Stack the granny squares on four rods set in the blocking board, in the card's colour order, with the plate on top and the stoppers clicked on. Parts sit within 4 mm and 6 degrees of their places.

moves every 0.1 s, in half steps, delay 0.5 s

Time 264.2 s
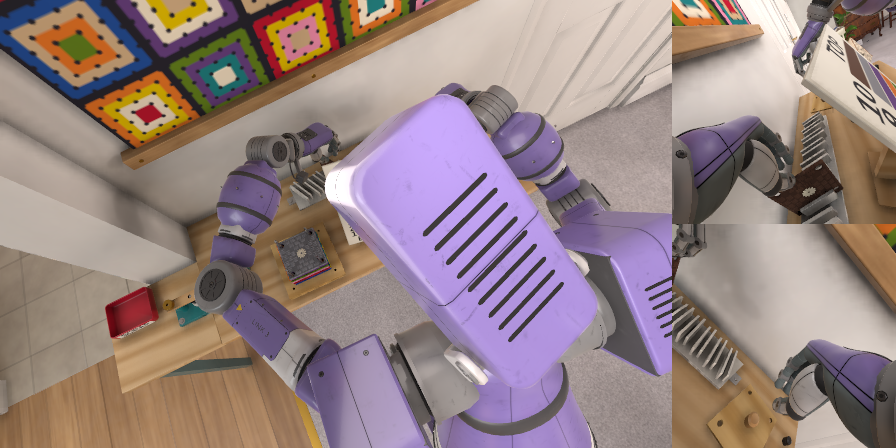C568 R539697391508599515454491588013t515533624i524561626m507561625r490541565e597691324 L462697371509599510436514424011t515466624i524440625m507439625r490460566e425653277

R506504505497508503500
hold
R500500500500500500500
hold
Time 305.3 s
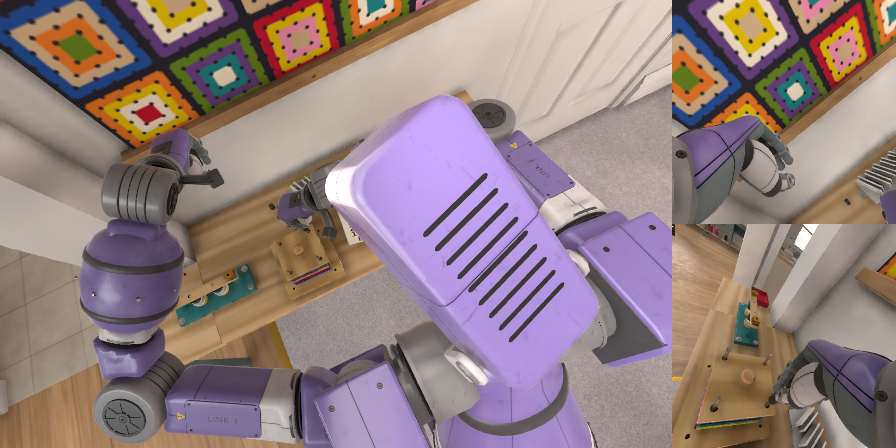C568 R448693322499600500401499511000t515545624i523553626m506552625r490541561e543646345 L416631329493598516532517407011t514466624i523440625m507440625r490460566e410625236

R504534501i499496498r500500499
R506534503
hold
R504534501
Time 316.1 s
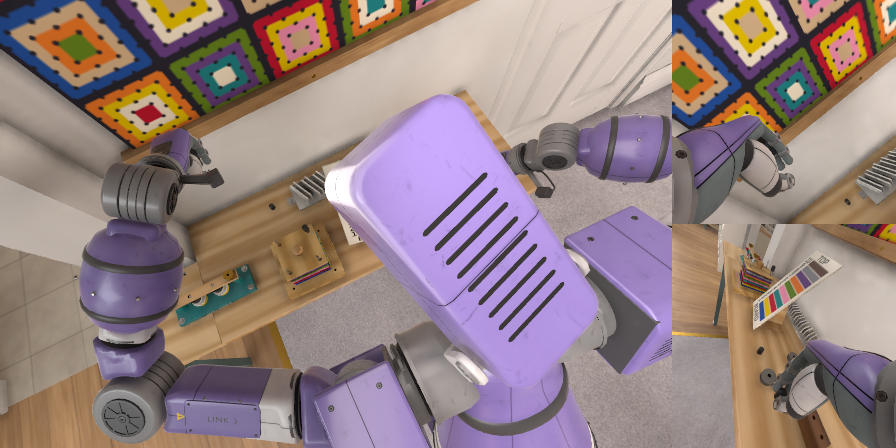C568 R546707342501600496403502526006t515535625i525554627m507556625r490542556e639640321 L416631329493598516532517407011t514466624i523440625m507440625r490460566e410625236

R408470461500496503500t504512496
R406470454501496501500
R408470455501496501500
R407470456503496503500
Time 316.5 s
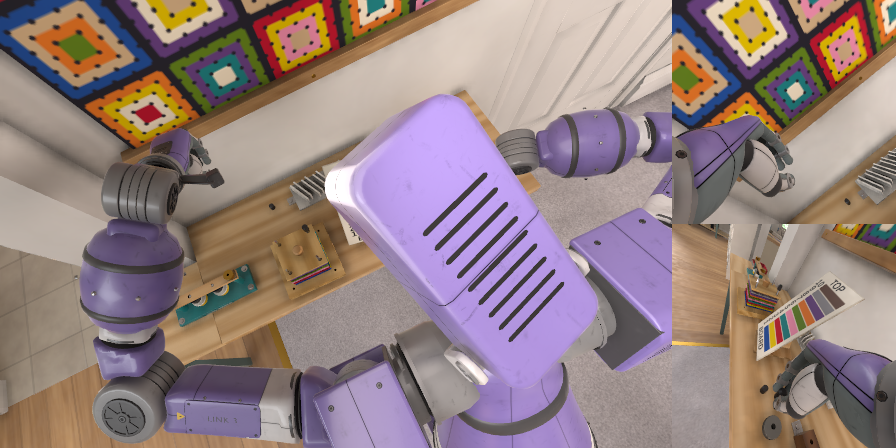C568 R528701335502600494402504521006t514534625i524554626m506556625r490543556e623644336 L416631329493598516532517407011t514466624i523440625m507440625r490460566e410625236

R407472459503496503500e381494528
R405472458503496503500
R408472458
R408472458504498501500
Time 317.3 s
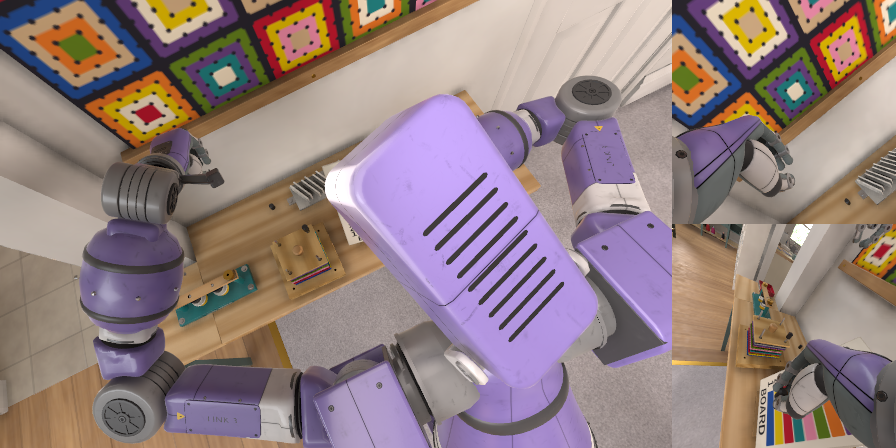C568 R486688316501600496401502515006t515535624i524555626m506556625r490543556e575645352 L416631329493598516532517407011t514466624i523440625m507440625r490460566e410625236

R434504471501498501500
R458518483501498501500
R483528492
R497520497
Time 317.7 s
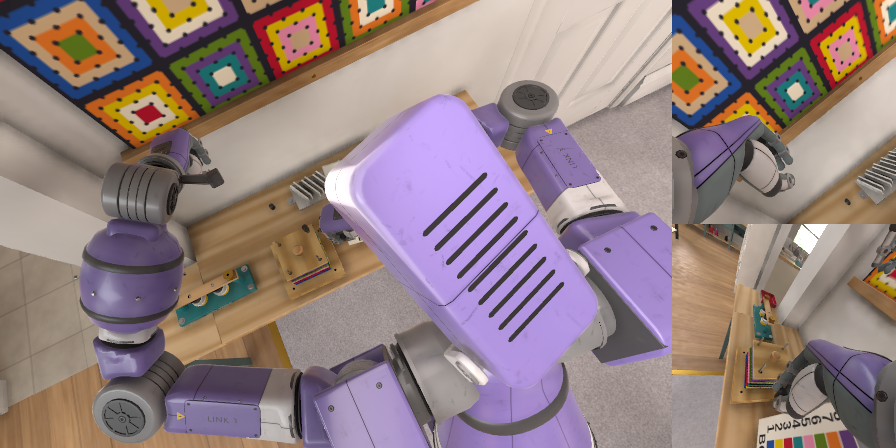C568 R468683309500600499401501513006t515535624i524555626m506556625r490543556e552642349 L416631329493598516532517407011t514466624i523440625m507440625r490460566e410625236

hold
hold
hold
hold
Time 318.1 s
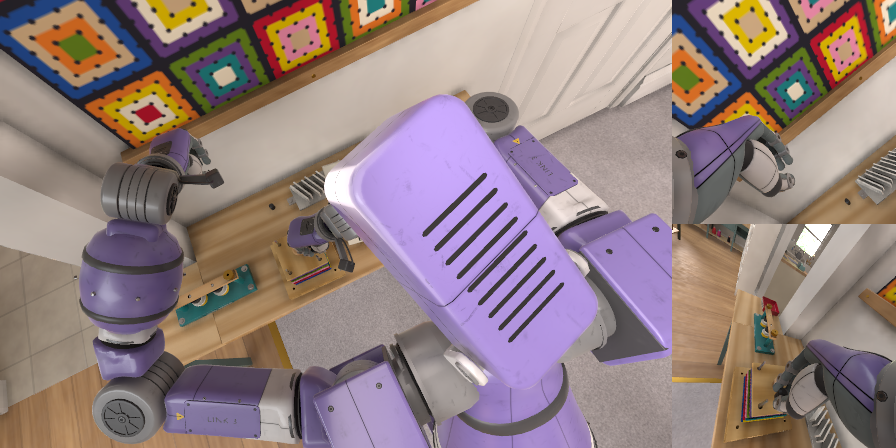C568 R456685303501600500401501511006t515535624i524555626m506556625r490543556e542643345 L416631329493598516532517407011t514466624i523440625m507440625r490460566e410625236

R500506503497500503500t502511497i498491497
R500514503495500506500
R499522504490500510500
R499526504488500513500
R500524503490500510500
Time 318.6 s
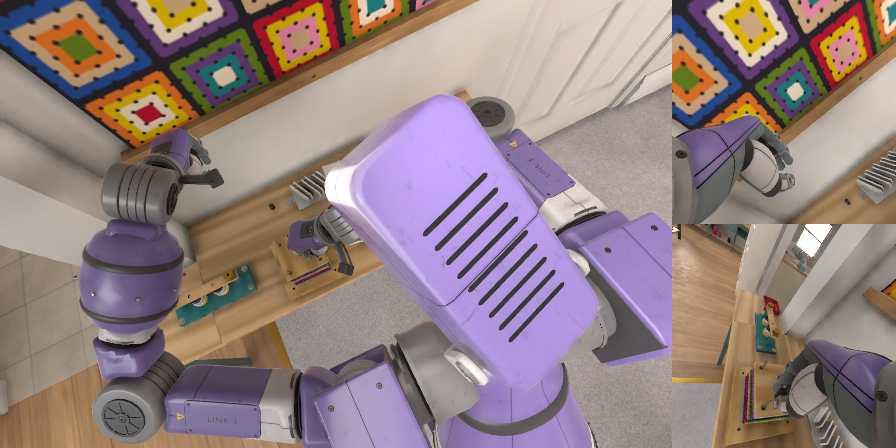C568 R456687303500600500401500511006t515535624i524555626m506556625r490543556e542644345 L416631329493598516532517407011t514466624i523440625m507440625r490460566e410625236

R500520500
R499516501
R499514501
R500514500
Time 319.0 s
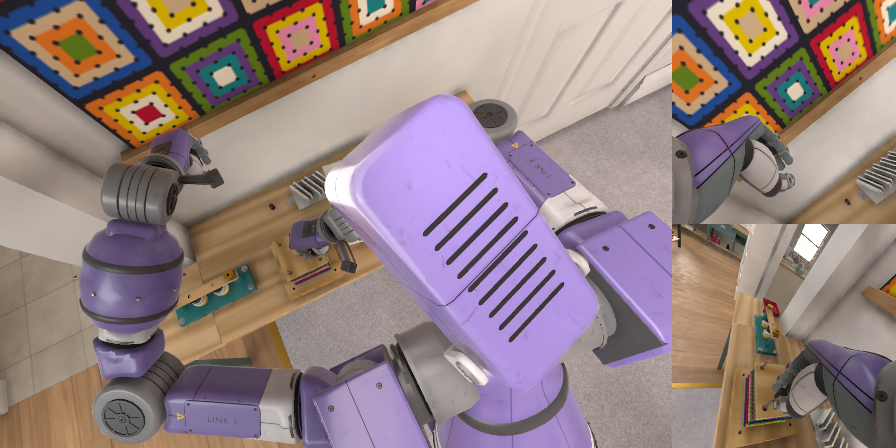C568 R456690304495600495401495512006t514534625i525554626m506556625r490543556e547650345 L416631329493598516532517407011t514466624i523440625m507440625r490460566e410625236

R503514500e503502500
hold
hold
R501500499
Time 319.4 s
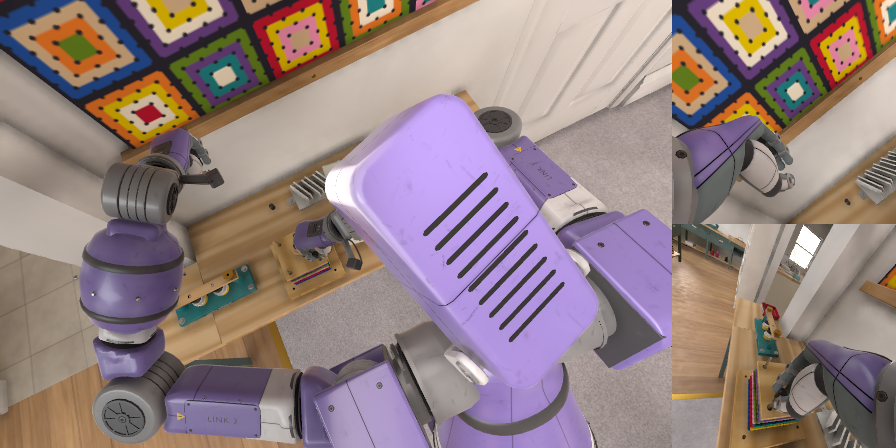C568 R455695304491599492401492512006t514534625i525554626m506556625r490543556e548653345 L416631329493598516532517407011t514466624i523440625m507440625r490460566e410625236

Rt504512497
hold
hold
hold
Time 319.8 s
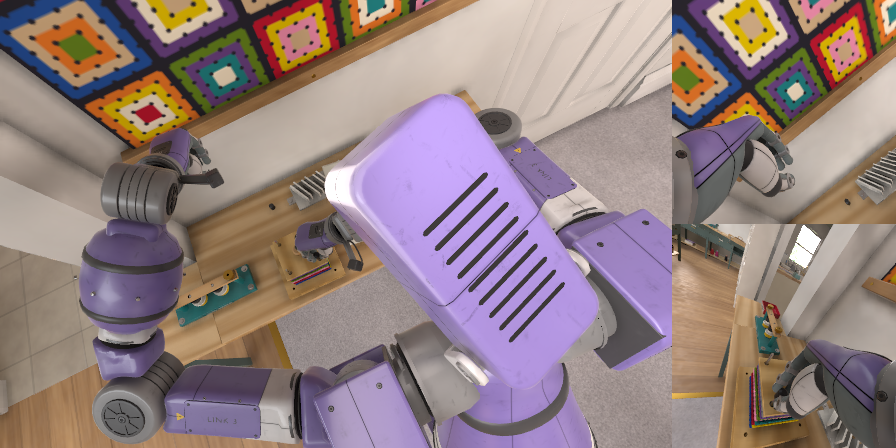C568 R456696304491599492401492512006t514534625i525554626m506556625r490543556e549654345 L416631329493598516532517407011t514466624i523440625m507440625r490460566e410625236

hold
R499500499
hold
hold
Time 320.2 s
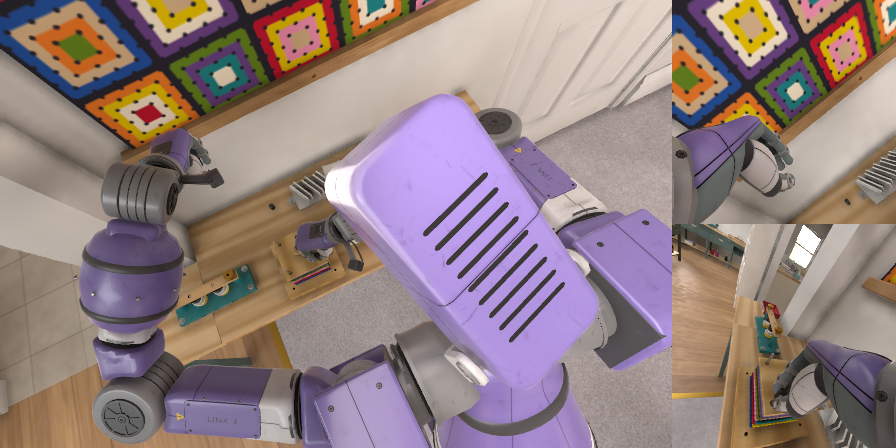C568 R456696304491599492401492512005t515535625i525554626m506556625r490543556e549654345 L416631329493598516532517407011t514466624i523440625m507440625r490460566e410625236

hold
Rt502506498i499496498m500498499
Rt500499500i500499500m500499500
Ri500501500m500501500
Rt500499500i499502500m500502500
Rt500499500i499502500m500503500
Rt500498500i500503500m500503500
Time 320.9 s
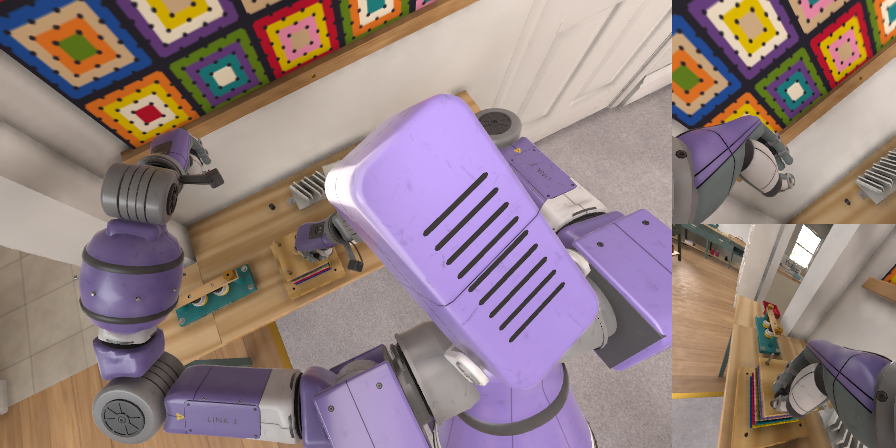C568 R456696303491599492401492512006t515535625i525554626m506556625r490543556e548654345 L416631329493598516532517407011t514466624i523440625m507440625r490460566e410625236

Rt501493500i500511499m500508500r500499504
Rt501496500i499509499m500506500r500498506
Rt501498499i499506499r500498507
Rr500499505
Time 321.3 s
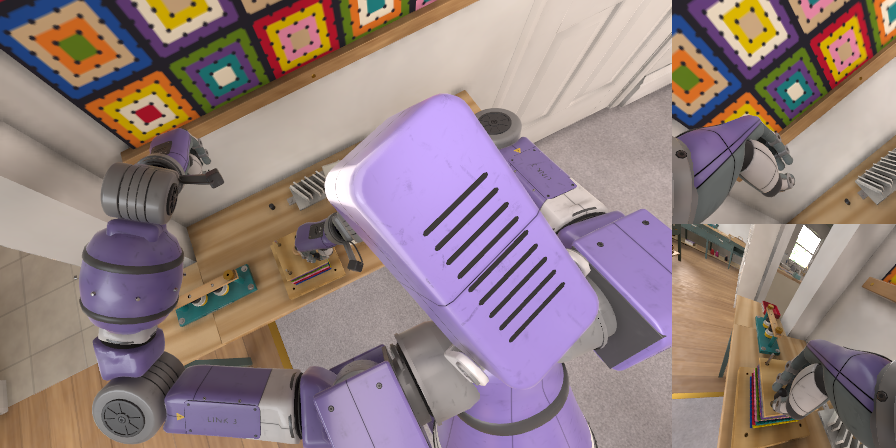C568 R456696303491599492401492512010t514532625i525556627m506558625r490543556e548654345 L416631329493598516532517407011t514466624i523440625m507440625r490460566e410625236

R500494500t500501500r500499504
R500482500503500497500m501500500
R499476499507500493500i500499500
R497480497511500488500
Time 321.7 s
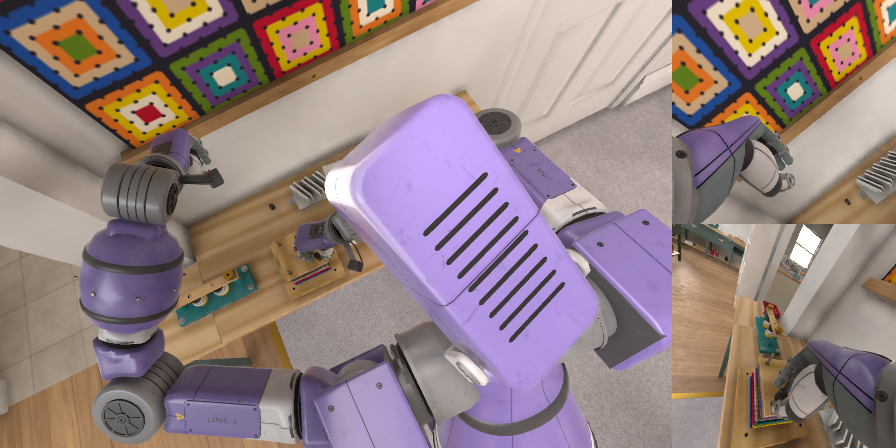C568 R456696303491599492401492512023t515528625i524565626m506565625r490541561e548654345 L416631329493598516532517407011t514466624i523440625m507440625r490460566e410625236

R496486499511500488500
R497492500508500491500
R500496500504500496500
R500498500
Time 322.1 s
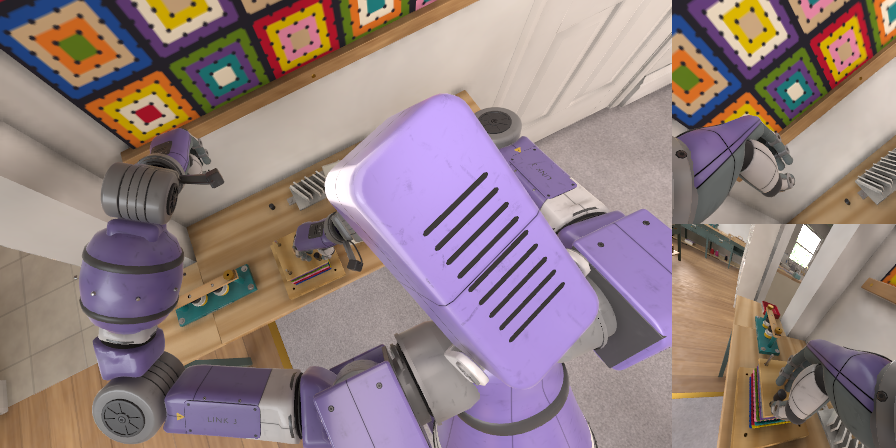C568 R456694303493599493401494512022t515528625i524565625m506565626r490540566e547651345 L416631329493598516532517407011t514466624i523440625m507440625r490460566e410625236

hold
hold
hold
hold
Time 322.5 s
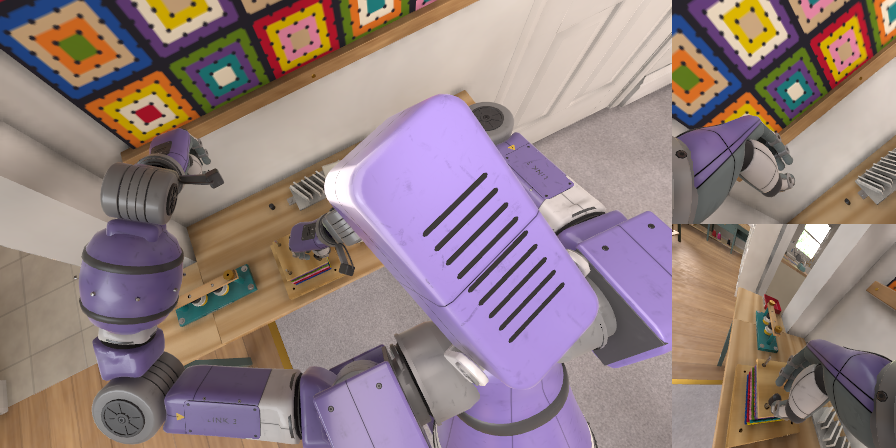C568 R456691303500600500401500511021t515529625i524564625m507565625r490540566e542647344 L416631329493598516532517407011t514466624i523440625m507440625r490460566e410625236

Rt500506500i500495500m500494500
hold
Rt500506500i500495500m500494500
Rt500506500i500495500m500494500
Rt500506500i500495500m500494500
Rt500506500i500494500m500494500
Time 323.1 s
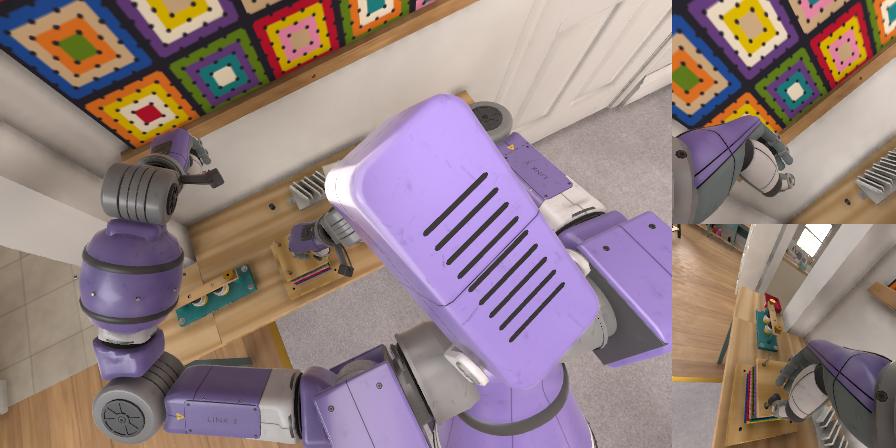C568 R455691303500600500401500511019t515530625i524563625m507564626r490540566e542647344 L416631329493598516532517407011t514466624i523440625m507440625r490460566e410625236

Rt500506500i500494500m500495500
Rt500505498i500498499m499497499
R500502500t500509497i499496498m499496498r500501498
R499506501t501513495i498495497m499494496r500500497
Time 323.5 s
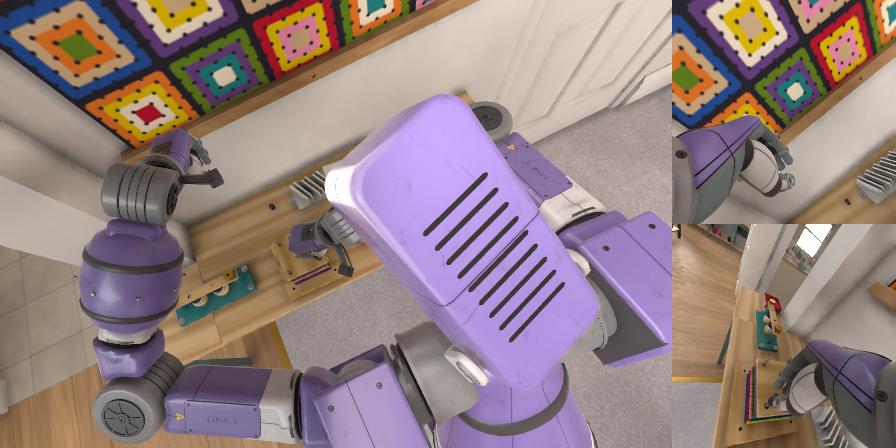C568 R455691303500600500401500511003t515538625i524557626m507556626r490540566e542647344 L416631329493598516532517407011t514466624i523440625m507440625r490460566e410625236

R499508501t500506499i499497500m500497499
R499508501t500504499i500498500r500500497
R500506500
R503508500t501507497i499496498m500496498r500501498
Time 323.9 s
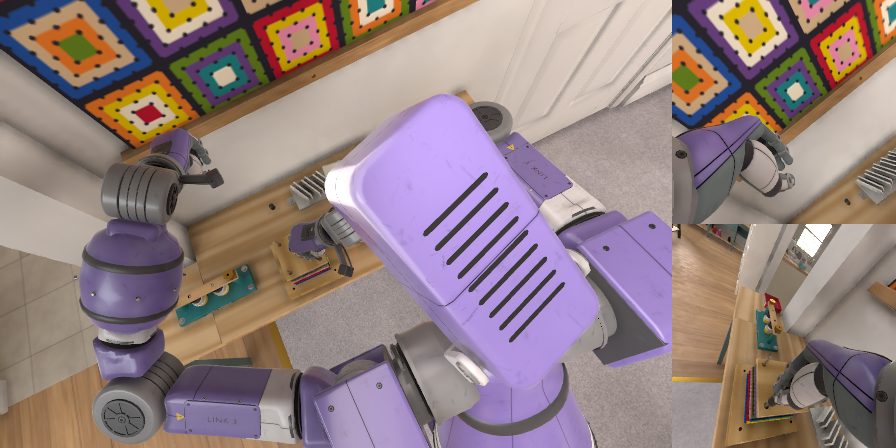C568 R455691303500600500401500511000t515543624i524552625m506551625r490540565e542647344 L416631329493598516532517407011t514466624i523440625m507440625r490460566e410625236

R504512498
R506512500
R506516500
R504520501
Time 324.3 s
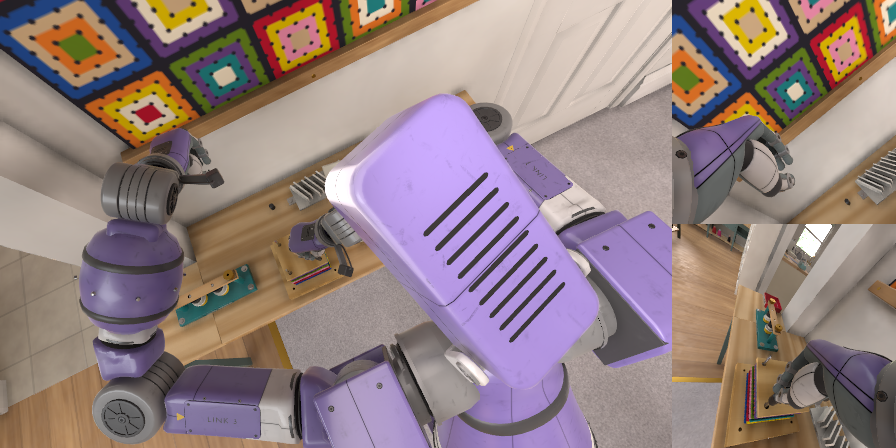C568 R455692304500600500401500511000t515544624i524552626m506551625r490540561e542647344 L416631329493598516532517407011t514466624i523440625m507440625r490460566e410625236

R504522501
R506524503
R507528501
R507530501t500508498i498494498m499496499r500501499
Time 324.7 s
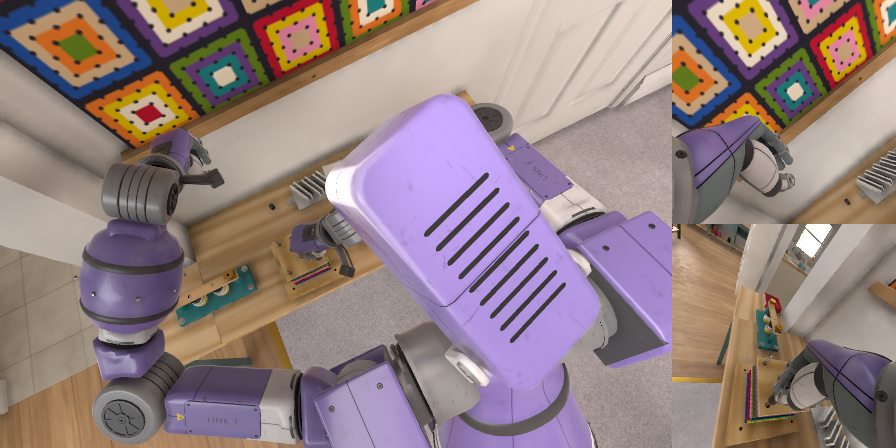C568 R456693303499600500401499511000t516543624i524552625m507551625r490541561e543648344 L416631329493598516532517407011t514466624i523440625m507440625r490460566e410625236

R507534501
R507536501
R507538501t501509497m500496498r500500499
hold
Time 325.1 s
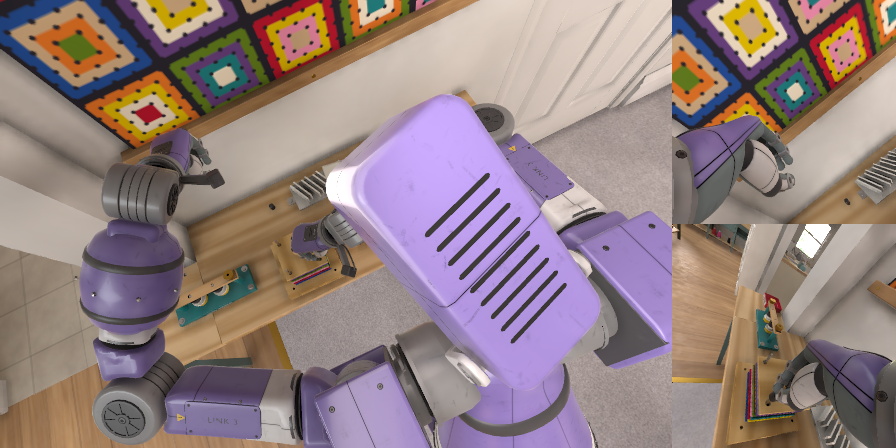C568 R456693304499600500401499511000t516545623i524554626m506550624r490541561e543649344 L417630329493598516532517407011t514466624i523440625m507440625r490460566e410625236

Rt501510496i498491497m500494497r500500498
Rt501511496r500501498
hold
hold
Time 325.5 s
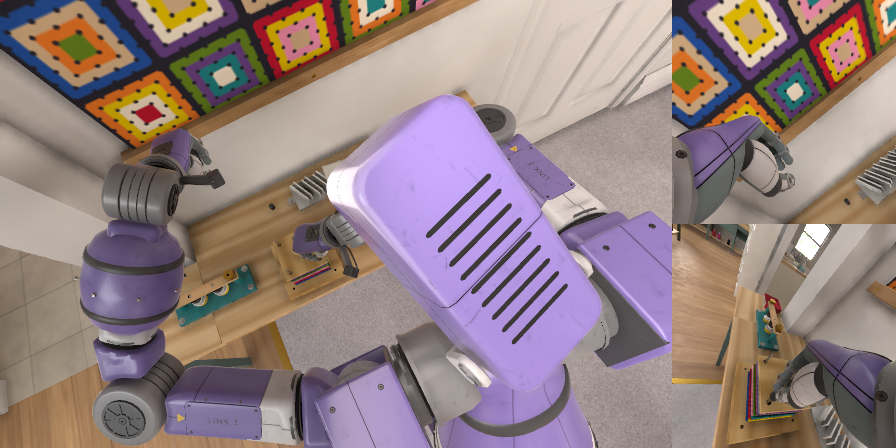C568 R457694303498600500401498511000t516546624i524555626m506550625r490542559e544649344 L417630329493598516532517407011t514466624i523440625m507440625r490460566e410625236

R503532503
R503526503t501512495i497490496r500500499
R500520503e496498499
R499514501
R499508501
R497504500
R497500500
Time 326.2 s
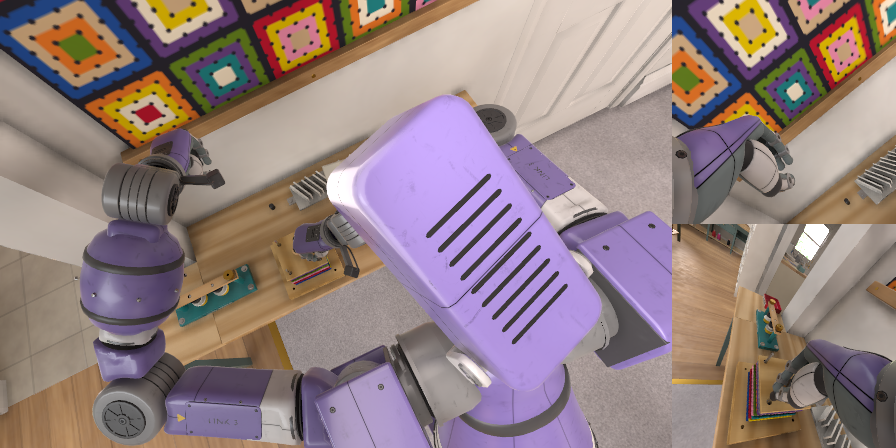C568 R457693303498600500401498511000t516546624i525555626m506550625r490543557e544649344 L417631329493598516532517407011t514466624i523440625m507440625r490460566e410625236

R499494499
R500486500
R500480500t501511496i498493498
R500476500t501512495i498493497
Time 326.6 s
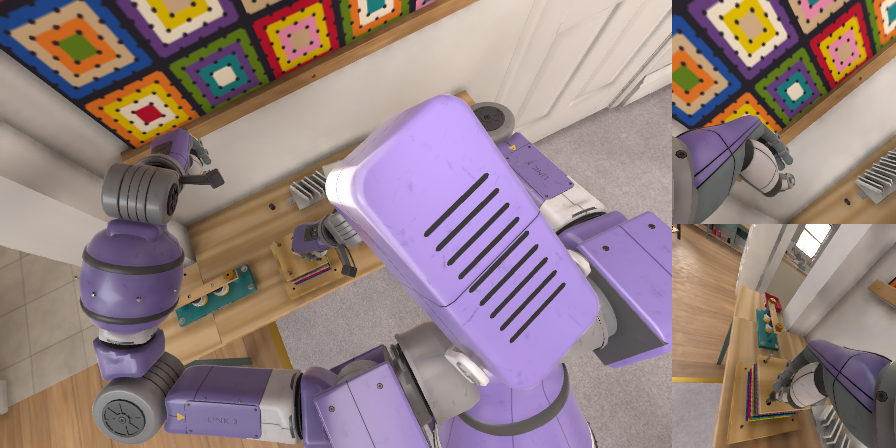C568 R456693304499600500401499511000t516546624i524555626m506550625r490543556e543648344 L416631329493598516532517407011t514466624i523440625m507440625r490460566e410625236

R500478500t501511495i498493497
R500486500t501510496m500495497
Rt501512495i498493497m500494496
Rm500494497
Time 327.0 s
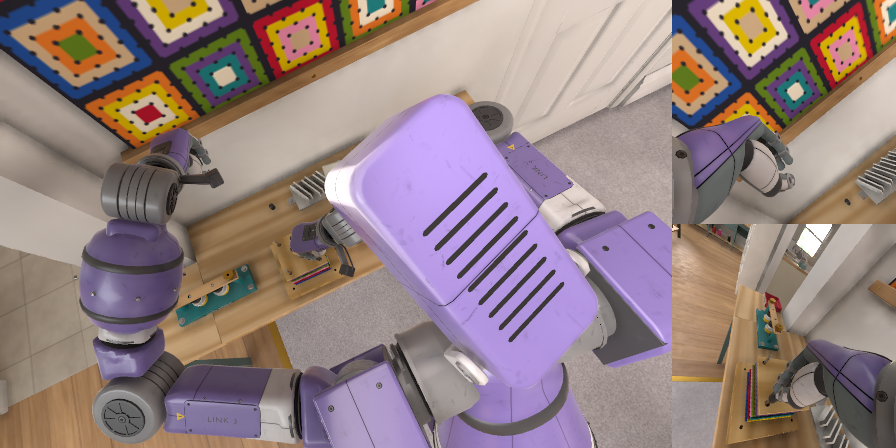C568 R456690304500600500401500511000t516546624i524553626m506550625r490543556e543646344 L416630329493598516532517407011t514466624i523440625m507440625r490460566e410625236

Rt500509497i499494498m499496498r500501499
Rt500502499i500498499m499499500
Rt500501499m499499500r500499501
R500498500r500498503 L500504500t501504500i500497500m499497499
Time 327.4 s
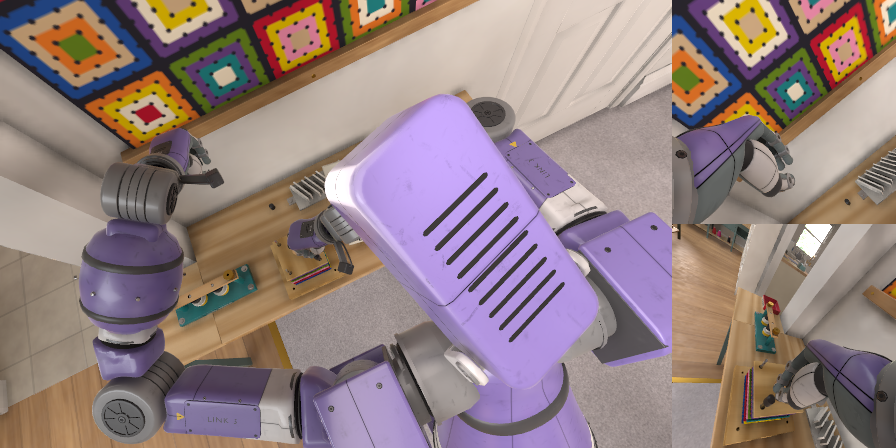C568 R456687304500600500401500511000t516546624i524553625m507550625r490543556e542644345 L416631329493598516532517407011t514466624i523440625m507440625r490460566e410625236

R506488503i499498500r500498504 L499518504499502499500t501508500i500492500m499492499
R517480508500498500500 L499540510497506500500m500492500
R540488518500496500500 L499566518496510499500t500505500
R563498529500492500500r500500501 L498588526496514499500
R579512538500490500500t500503499e590502530 L497598527493516499500e500524497
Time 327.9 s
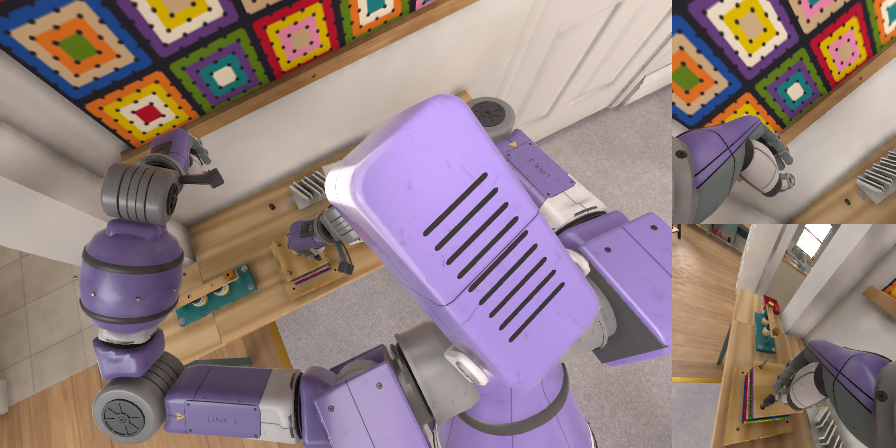C568 R456687304500600500401500511000t516544624i524553625m505550625r490542557e542644345 L416631329493598516532517407013t515467624i523439625m507439625r490460566e410625236

R588520541500490500500e603504525 L497604527493516499500e499522501
R590524541500490500500 L497606527494516497500
R589526540500488500500 L498606528494516497500
R586528540499488499500 L498608528493516499500
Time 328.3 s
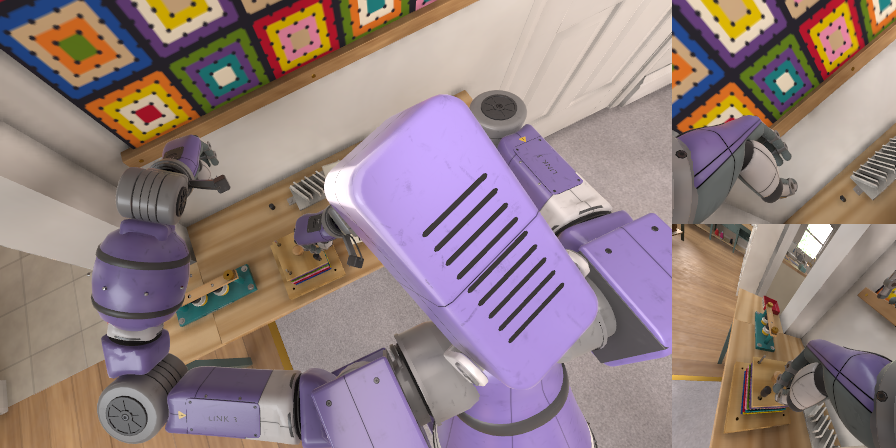C568 R464685307500600500400500508000t516544624i524553626m505550625r490541560e551644348 L416644333495599514526514404027t515474624i523432625m507432625r490460566e410629236

R586526540500490497500 L498606528494516500500
R586526540501490499500e607496485 L497604527494516500500
R588526541500490500500e610492477 L497604527496516499500
R586526542500490500500e605492470 L497604527494516497500
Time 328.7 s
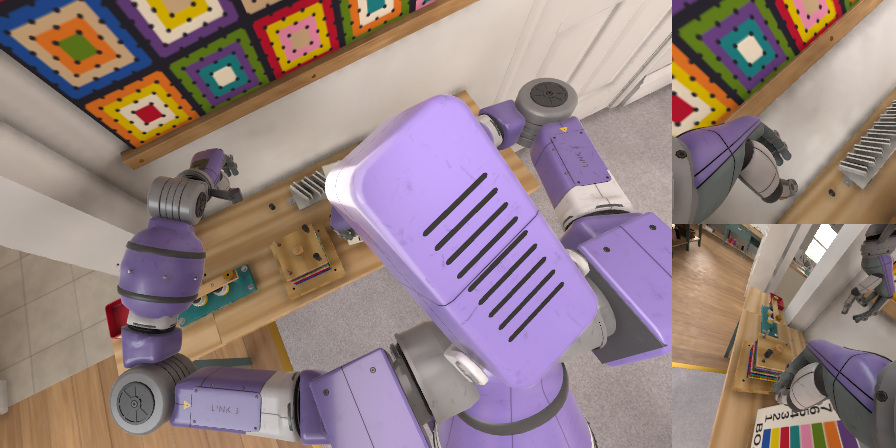C568 R483689316499600501400499500000t516544624i524553626m505550625r490541560e574646352 L415666338497600509514509401028t515475624i523432625m507431625r490460566e409635238

R586530542499490499500 L497608527493514499500e511532541
R578528543499490499500 L497600524496512499500
R574528544499490499500 L496598519497512500500
R556524536500492497500 L499580510
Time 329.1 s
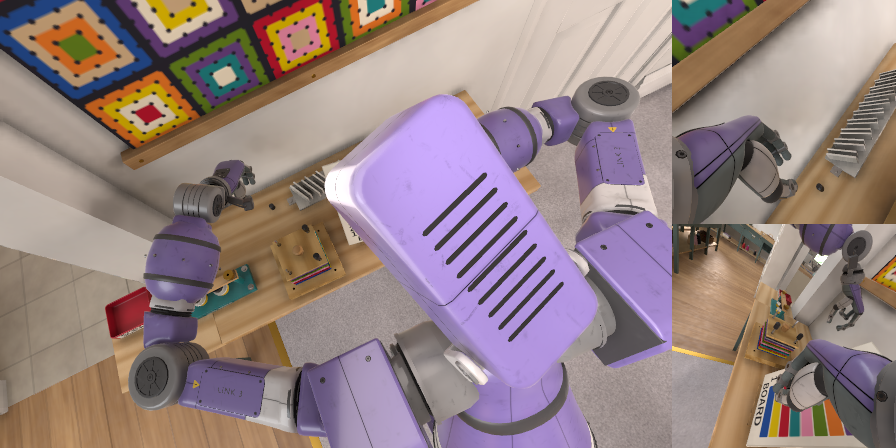C568 R501695325499600501400499493000t516544624i524553626m505550625r490541560e597645349 L415688344499600505502505400028t515475624i523432625m507431625r490460566e410642244

R536516526501494499500 L499554504500502500500
R517508511 L499528501
R504502504 L500508500
Ri499497499
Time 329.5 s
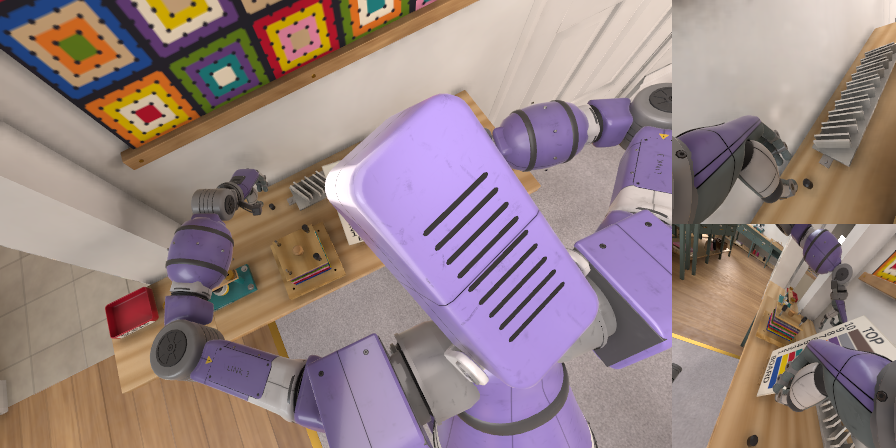C568 R518701334499600500401499486000t516544624i524553626m505550625r490541560e616644341 L414711349500600500492500400028t515475624i523432625m507431625r490460566e413650252

hold
R500500500
hold
hold
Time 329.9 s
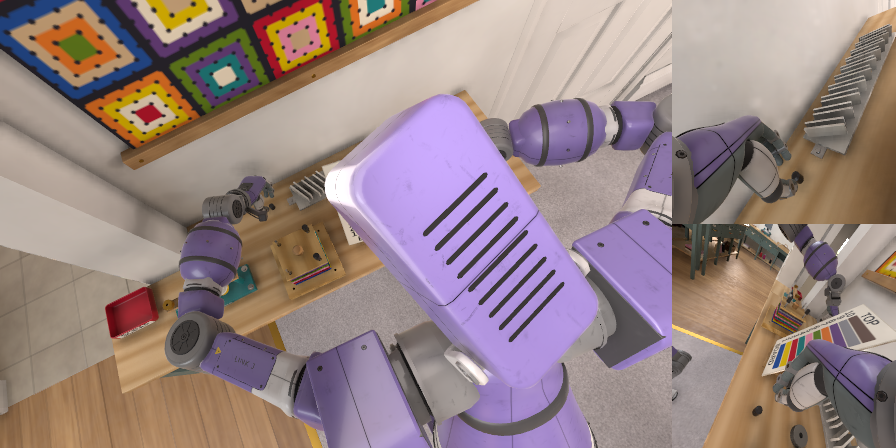C568 R523703337500600500401500483000t516544624i524553626m505550625r490541560e620644338 L414718350500600500491500400028t515475624i523432625m507431625r490460566e414653254

L500510500
Ri500498499 L499522501
L500532500
L500532500
L500528500
L500524500
L500514500
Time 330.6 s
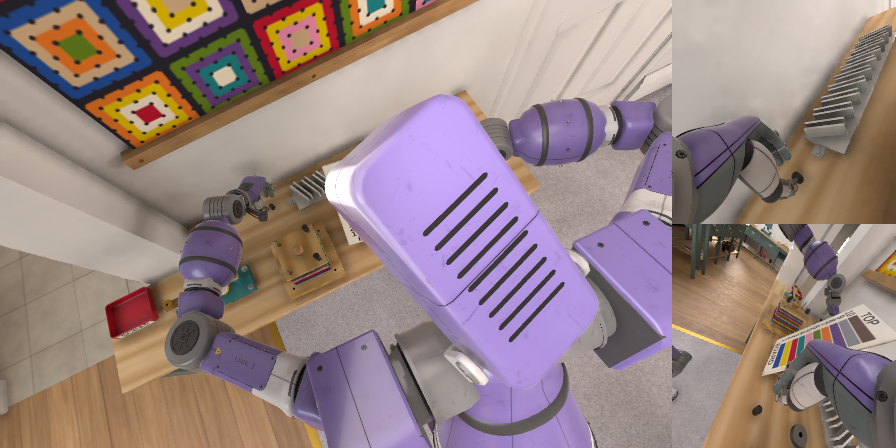C568 R523703337500600500401500483000t516544624i524552626m505550625r490541560e620644338 L414720350500600500491500400028t515475624i523432625m507431625r490460566e415654254

hold
hold
hold
Lt500496500i500504500m500505500
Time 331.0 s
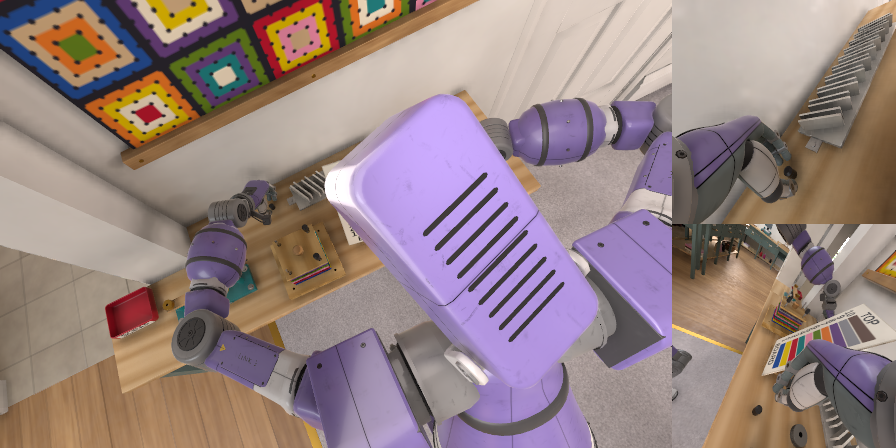C568 R523703337500600500401500483000t516544624i524552626m505550625r490541560e620644338 L414725350500600500491500400028t515475624i523432625m507431625r490460566e416657255

hold
Lt500496500i500504500m500505500
Lt500496500i500504500m500505500
Li500504500m500505500
Lt500497500i500504500m500505500
Lt500497500i500504500m500505500
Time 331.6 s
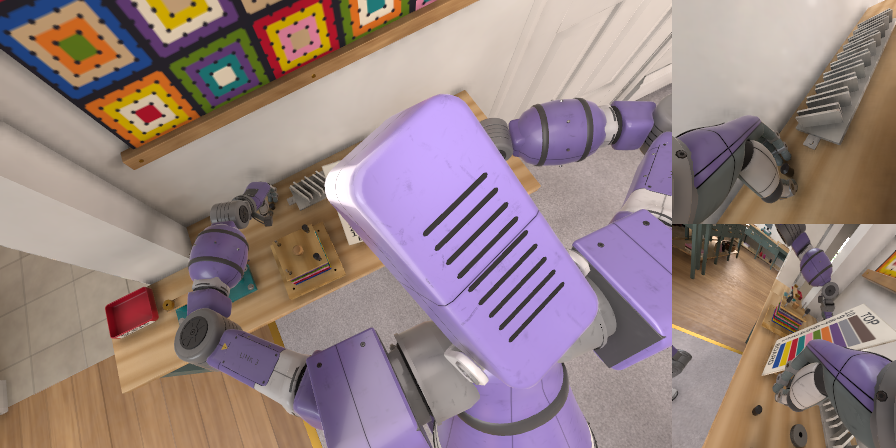C568 R523703337500600500401500483000t516544624i524552626m505550625r490541560e620644338 L414727350500600500491500400024t515473624i523434625m507434625r490460566e416657255

Lt500497500i500504500m500505500
Lt500496500i500504500m500505500
Lt500501500i500505500m500500499
Lt500498499i500501500m500502499
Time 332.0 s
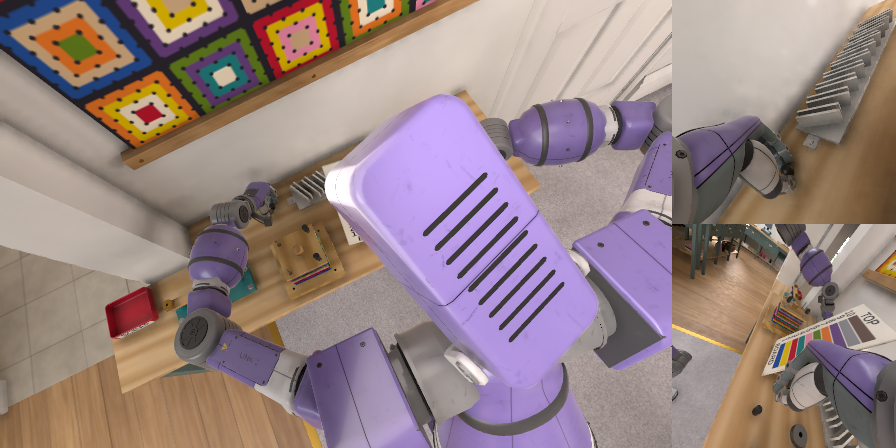C568 R523703337500600500401500483000t516544624i524552626m505550625r490541560e620644338 L414727350500600500491500400013t515468624i523439625m507441625r490460566e416657255

Lt500493498i500502499m499504498r500500499
Lt501491498r500500497
Li499502499
L500492500i499503499r500500497
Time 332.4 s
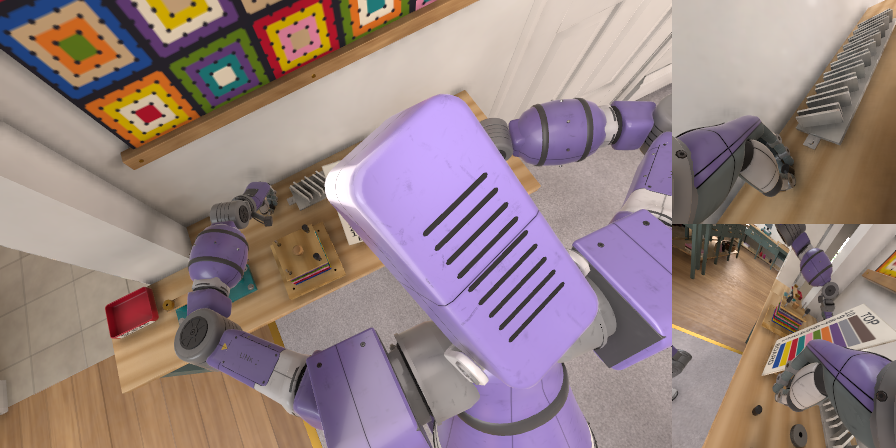C568 R523703337500600500401500483000t516544624i524552626m505550625r490541560e620644338 L414726350500600500491500400009t515467625i524443626m507444626r490460566e416657255

L500478500r500500497
L504456493500502500500e488474486
L511438477500506500500r500500497e482464469
L516428460500508500500
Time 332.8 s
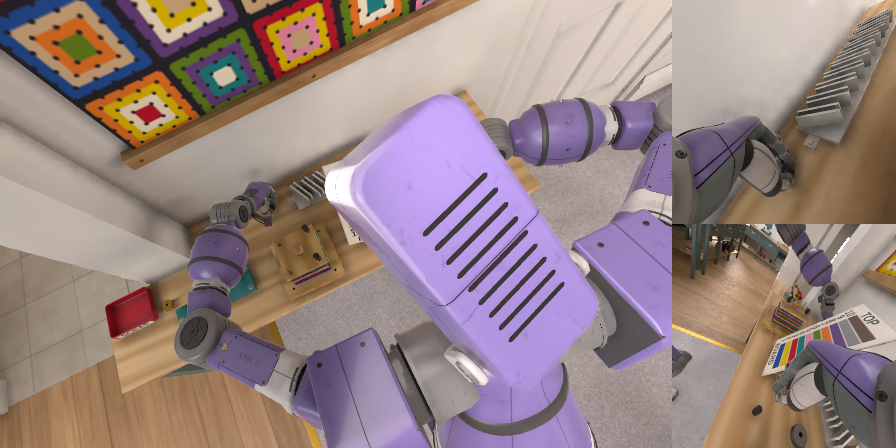C568 R523703337500600500401500483000t516544624i524552626m505550625r490541560e620644338 L414727350500600500491500400007t515466624i524443625m506445625r490460564e416657255

L522426447500512500500
L526426440500514500500t500492497i499505498m500504498r500499498
L528428435499516499500t500491497
L528430435499516499500m500505498
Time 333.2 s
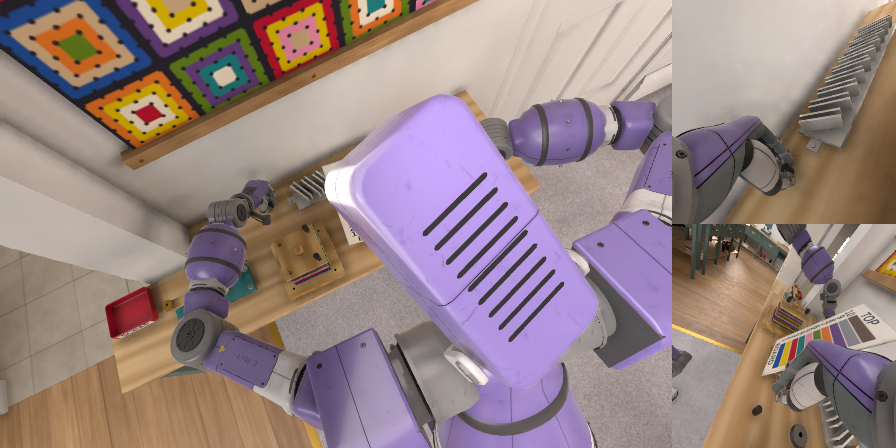C568 R523703337500600500401500483000t516544624i524552626m505550625r490541560e620644338 L415720349500600500490500401007t515466624i524443625m506445625r490460561e414652252

L529428434499516499500r500499499
L529432434499516499500
L527434433499516499500r499499499
L526450440499514499500
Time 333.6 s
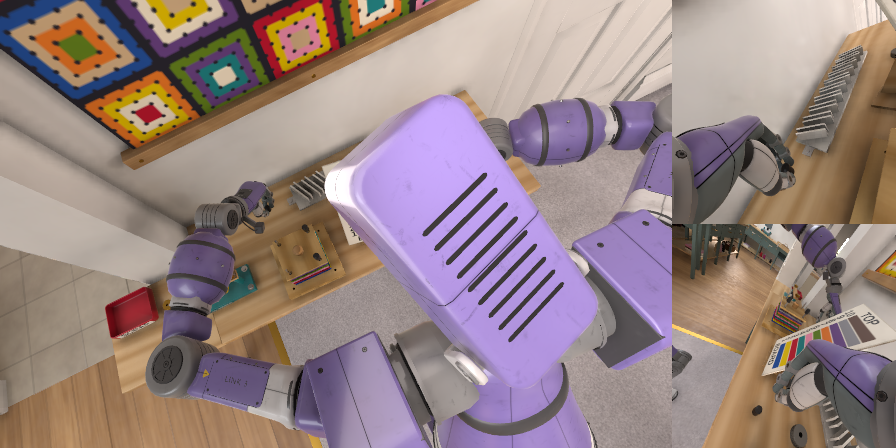C568 R523703337500600500401500483000t516544624i524552626m505550625r490541560e620644338 L419705337499600501482501402006t515465624i524443625m506445625r490459558e410645239

L521468451499512499500
L514490467499510499500
L505512483
L503520494t501494499i499504499m500503499r500499500
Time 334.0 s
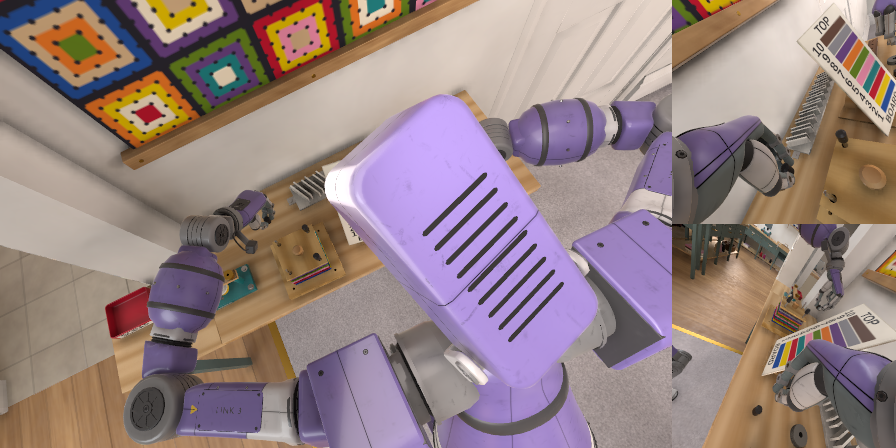C568 R523703337500600500401500483000t516544624i524552626m505550625r490541560e620644338 L425690323499600500470500404006t515465624i524443625m506445625r490458557e410639225

Rt500504499m501499499
L500504500r500500501
Rt500503499m500499499
hold
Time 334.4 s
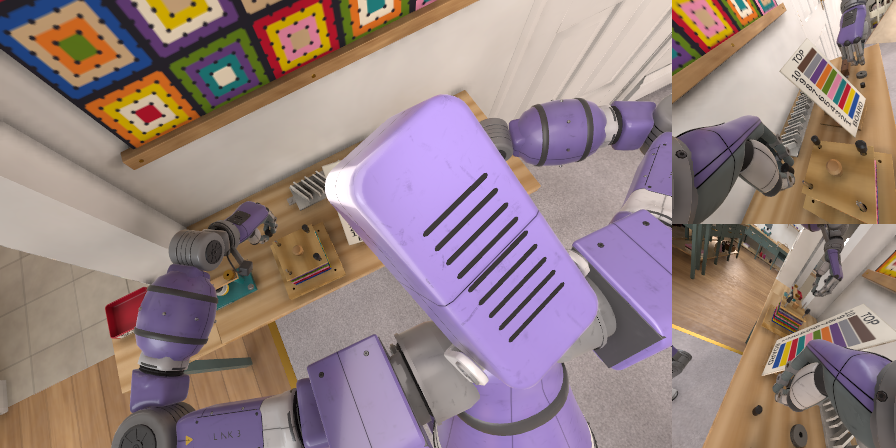C568 R523703337500600500401500483000t516544624i524552626m505550625r490541560e620644338 L429685314500600500463500407006t515465624i524443625m506445625r489458556e411637219

hold
L497516503
L496530504
L497532503
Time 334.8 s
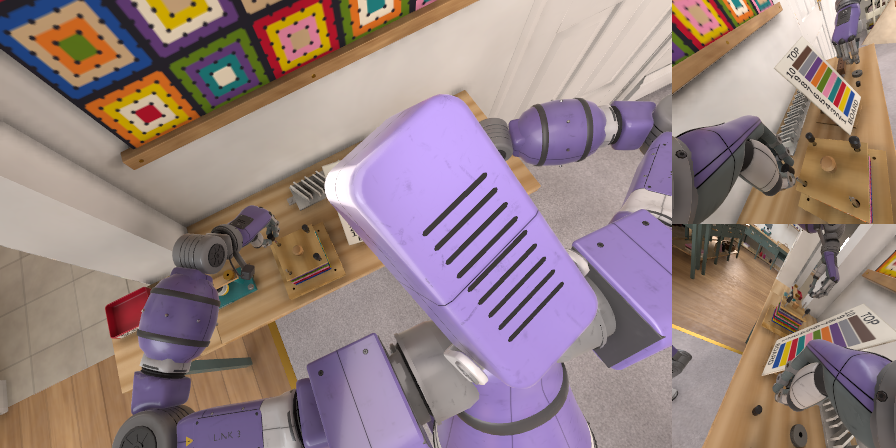C568 R523703337500600500401500483000t516544624i524553626m506550625r490541560e620644338 L430687314500600500463500407007t515466624i524443625m506445626r489457557e411637219

L499524501
L500518500
L500516500
L500516500
L500514500
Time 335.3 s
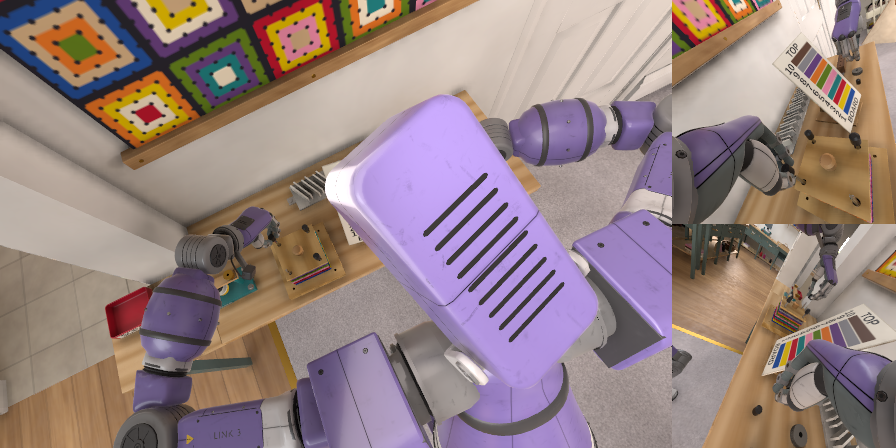C568 R523703337500600500401500483000t516544624i524553626m506550625r490541560e620644338 L429692314500600500463500407007t515466624i524443625m506445626r489457557e411638219

L501508501
hold
hold
L500500500
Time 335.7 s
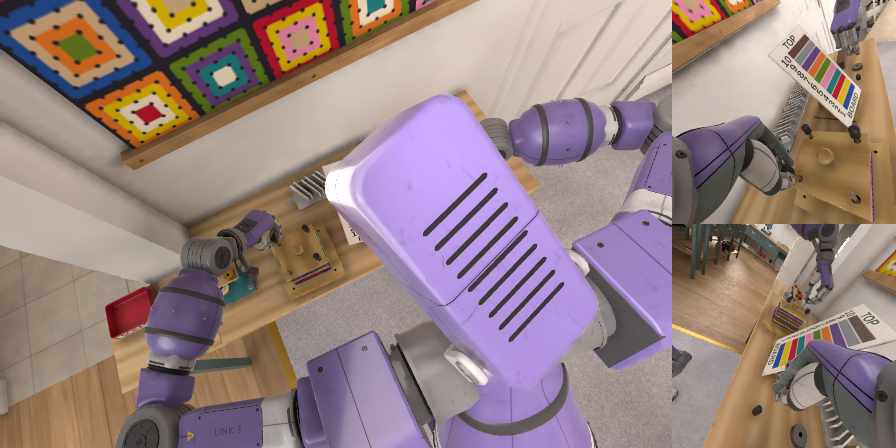C568 R523703337500600500401500483000t516544624i524553626m506550625r490541560e620644338 L429695314500600500463500407007t515466624i524443625m506445626r489457557e411639220

hold
hold
Lt500496499i500502499m500501499
Lt500501500i500501500m500501500
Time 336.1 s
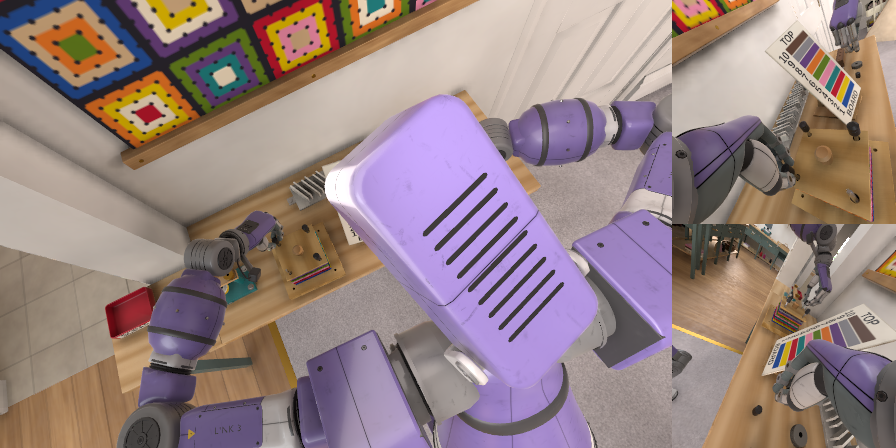C568 R523703337500600500401500483000t516544624i524553626m506550625r490541560e620644338 L429696314500600500463500407007t515466625i524443625m506445625r489457557e411639220

Li500499500m500499500
Lt500502500i500498500m500498500
Lt500502500i500497500m500497500
Lt500503500i500497500m500497500
Lt500504500i500494500m500492500r500501503
Lt500502500r501502506
Lr501502506
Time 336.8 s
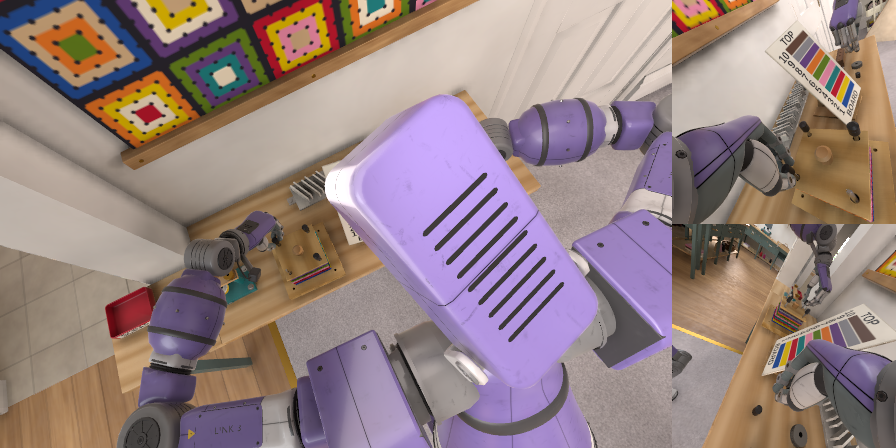C568 R523703337500600500401500483000t516544624i524553626m506550625r490541560e620644338 L429696314500600500463500407009t515468625i524443625m506445626r489457557e411639220

Lr500501505
L500496500r500500503
L500486500r500500502
L500478500
